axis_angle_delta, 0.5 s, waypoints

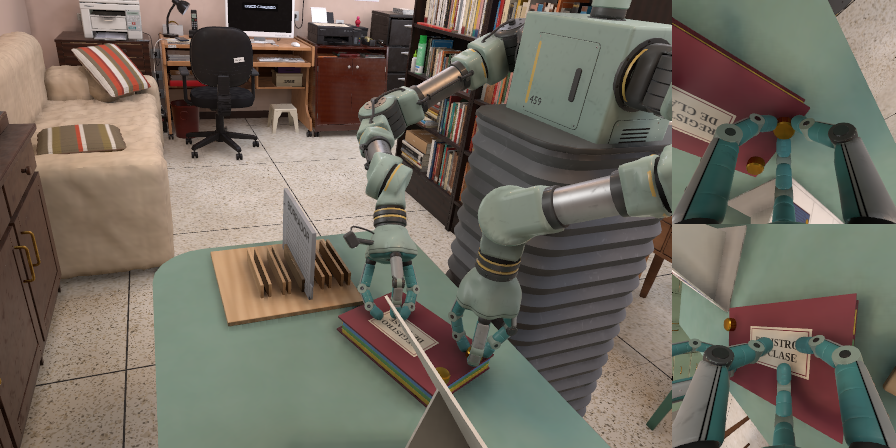R 507 189 53, 18 65 -74, -19 -71 -67, 31, tips 0 -23 146, 21 12 147, -20 12 147. L 418 309 48, 0 0 -100, -99 16 0, 19, tips 0 18 147, 15 -9 147, -15 -9 147. Base. Camera 860 791 567, -32 -83 -46, -94 33 7

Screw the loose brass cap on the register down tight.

right position: -0.1 -0.1 -0.7; rotation: -0.78 0.61 -0.13 0.5; gripper: 3.8; thumb: 0.0 0.0 0.0; index: -0.1 0.5 0.1; middle: -0.4 0.9 0.3
left position: 0.1 0.0 0.1; rotation: -0.27 0.41 -0.87 0.1; gripper: 3.0; thumb: 0.0 0.6 0.1; index: 0.6 -0.3 0.0; middle: -0.4 -0.2 0.0
base: 0.0 0.0 0.0
